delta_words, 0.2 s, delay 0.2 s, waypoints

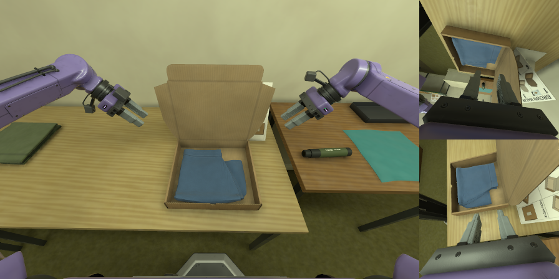R 278 365 418, -61 79 1, 2 0 100, 38. L -248 364 429, 61 79 -1, 2 0 100, 38. Base. Head 0 48. Camera 641, 0 74 67, 100 0 0

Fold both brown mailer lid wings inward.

R left 4 up 26 away 75 tipleft 5 L right 6 up 26 away 75 tipnear 1 tipright 4 B500500500
